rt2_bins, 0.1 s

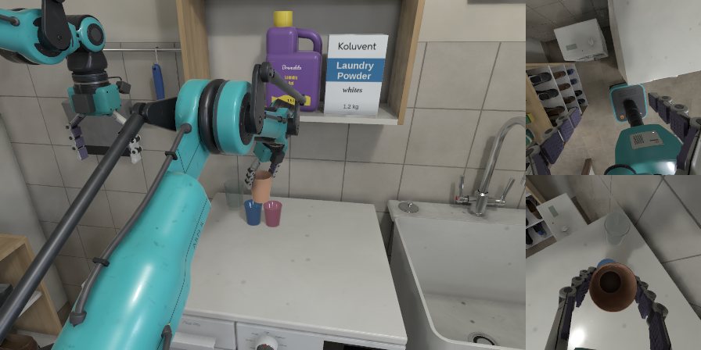R 829 -171 162, 29 30 -91, 71 -70 -1, 66. L 523 106 341, 0 0 -100, 0 -100 0, 116. Camera -77 -346 620, 89 16 -43, 17 -98 -1

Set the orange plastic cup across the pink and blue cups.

0 128 128 128 128 128 128 113 128 128 128 128 128 128 0
